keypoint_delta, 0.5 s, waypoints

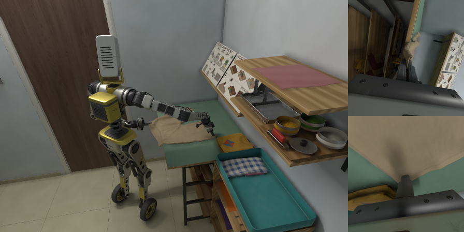R 276 1029 1329, 43 90 1, -3 0 100, 0. L -271 1034 1545, 88 24 41, 24 -97 5, 3. Base. Camera 1826, -3 53 85, 100 5 0

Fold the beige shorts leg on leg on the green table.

R504502488499500498499500498 L500500500502496500500504500 B500500500
